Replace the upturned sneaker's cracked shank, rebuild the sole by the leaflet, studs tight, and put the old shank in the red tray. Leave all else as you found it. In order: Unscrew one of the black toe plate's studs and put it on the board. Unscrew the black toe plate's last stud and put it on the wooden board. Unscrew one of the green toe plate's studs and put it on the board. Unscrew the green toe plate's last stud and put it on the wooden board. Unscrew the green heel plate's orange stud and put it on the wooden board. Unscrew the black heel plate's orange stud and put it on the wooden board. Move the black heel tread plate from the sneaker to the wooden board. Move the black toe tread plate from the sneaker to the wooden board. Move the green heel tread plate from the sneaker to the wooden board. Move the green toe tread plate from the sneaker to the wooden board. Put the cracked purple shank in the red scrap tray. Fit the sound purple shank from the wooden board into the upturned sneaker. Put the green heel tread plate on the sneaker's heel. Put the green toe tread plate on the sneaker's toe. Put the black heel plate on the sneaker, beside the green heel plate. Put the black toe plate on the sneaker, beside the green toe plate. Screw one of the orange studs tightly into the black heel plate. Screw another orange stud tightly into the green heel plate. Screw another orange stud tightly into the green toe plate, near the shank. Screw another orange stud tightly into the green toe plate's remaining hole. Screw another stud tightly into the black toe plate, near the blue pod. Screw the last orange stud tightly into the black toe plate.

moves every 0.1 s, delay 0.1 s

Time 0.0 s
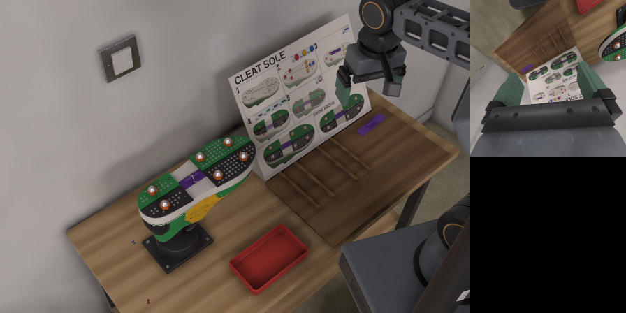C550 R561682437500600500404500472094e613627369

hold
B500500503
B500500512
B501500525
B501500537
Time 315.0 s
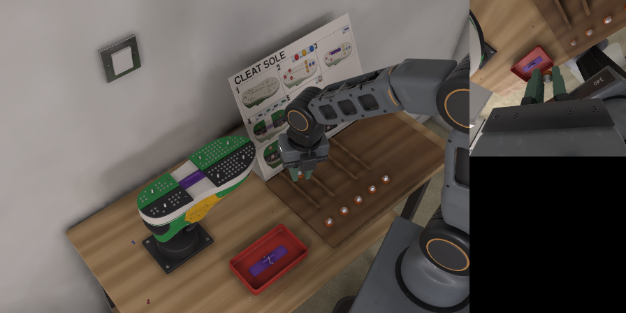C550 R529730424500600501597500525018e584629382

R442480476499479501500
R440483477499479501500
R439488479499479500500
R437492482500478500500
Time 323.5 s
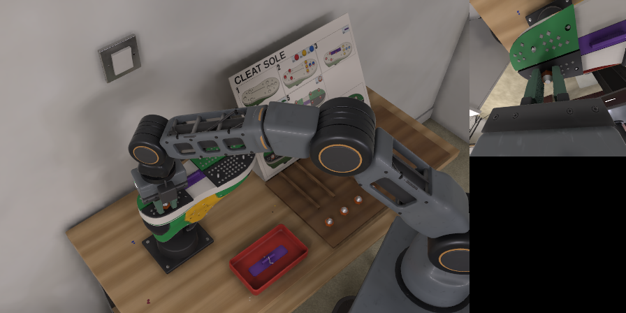C550 R460728403500600500588500547018e540655385

R500500500500504500500
R500500500500524501500
R500500500500546500500
R500500500500555500500
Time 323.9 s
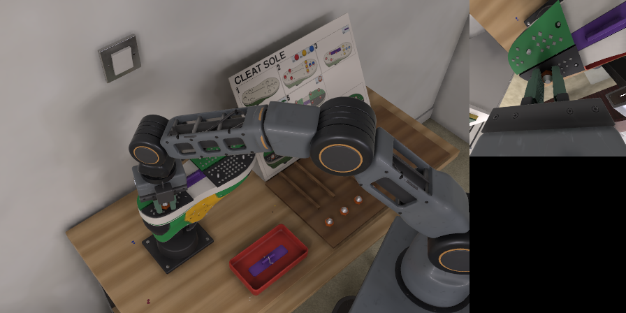C550 R460728403500600500597500522018e540655385

R500500500500557500500
R500500500500557500500
R500500500500557500500
R500500500499556500500
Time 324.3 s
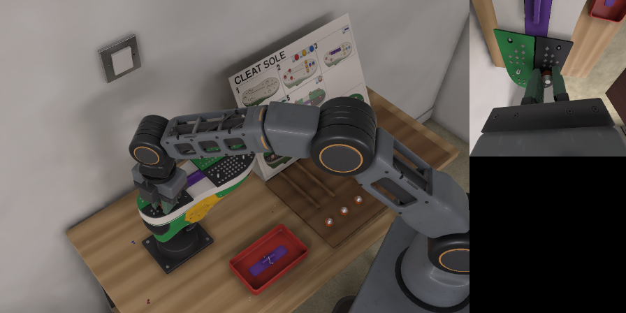C550 R460728403500600500580500440018e540655385

R500500500499556500500
R500500500500557500500
R500500500500557500500
R500500500499557500500
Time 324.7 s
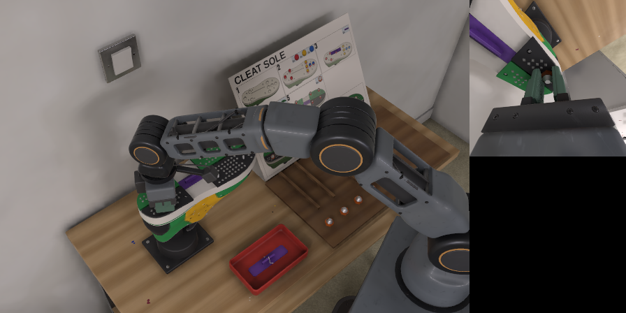C550 R460728403500600500505500400018e540655385

R500500500499557500500
R500500500499556500500
R500500500499556500500
R500500500500557500500
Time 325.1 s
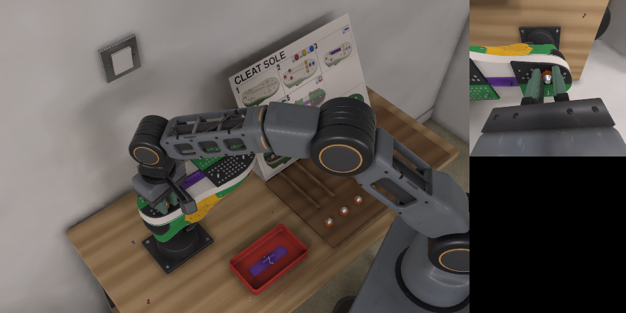C550 R460728403500600500427500432018e540655385

R500500500500557500500
R500500500500557501500
R500500500500556501500
R500500500500556501500
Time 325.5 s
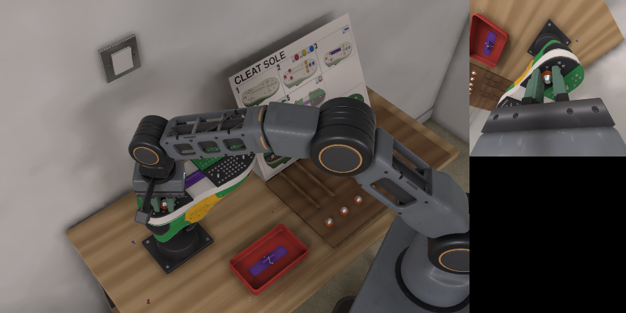C550 R460728403500600500401500512018e540655385

R500500500500557501500
R500500500500557501500
R500500500500556500500
R500500500499556500500
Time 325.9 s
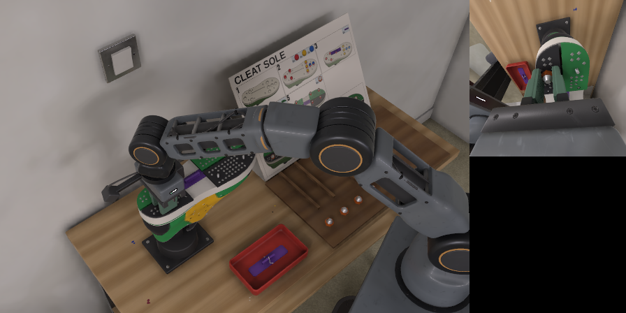C550 R460729403500600500445500584018e540655385

R500500500499553500500
R500500500500533500500
R500500500500511500500
hold
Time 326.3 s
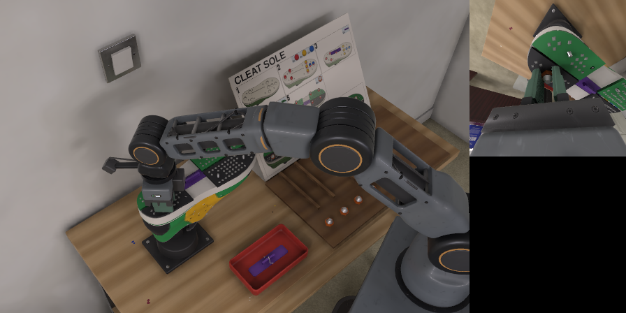C550 R460729403500600500504500600018e540655385

hold
R500500500500500500510
R500500500500500500509
hold
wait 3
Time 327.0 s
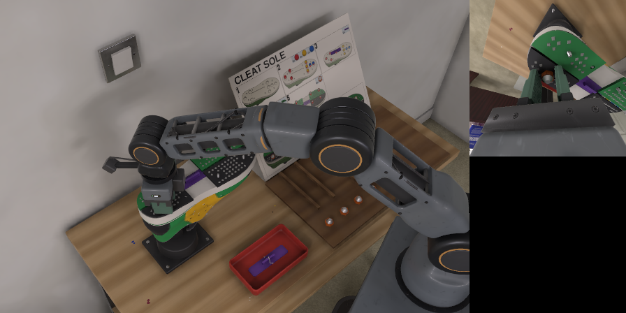C550 R460729403500600500504500600027e540655385

R500499500500487500500
R500499500500464500500
R500500500500449500500
R500500500500444500500
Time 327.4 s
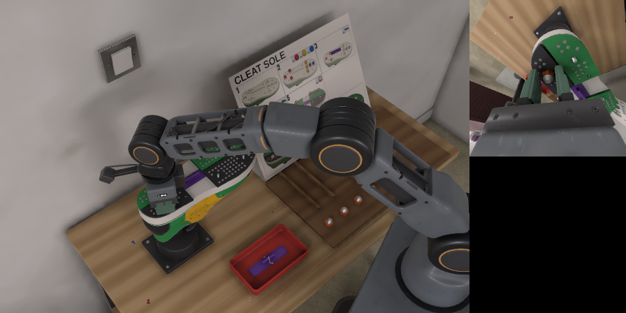C550 R460728403500600500468500595027e540655385

R500500501500443500500
R500500501500444500500
R500500500500444500500
R500500500500443500500
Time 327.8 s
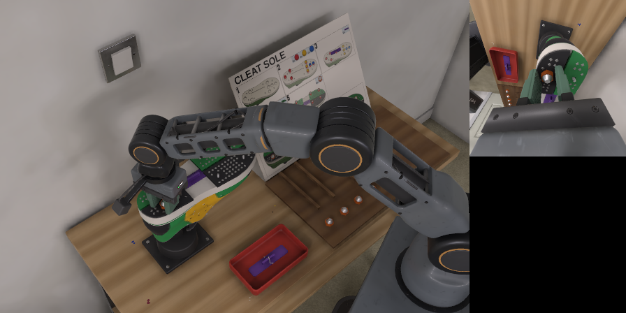C550 R460728403500600500407500537027e540655385

R500500500500443500500
R500500500500444500500
R500500500500443500500
R500500500500443500500
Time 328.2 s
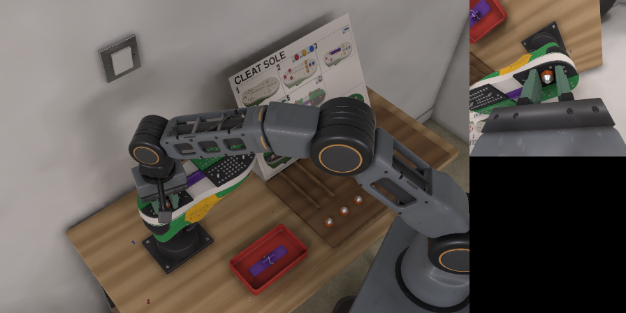C550 R460729403500600500412500453027e540655385

R500500500500443500500
R500500500500444500500
R500500500500444500500
R500500500500443500500
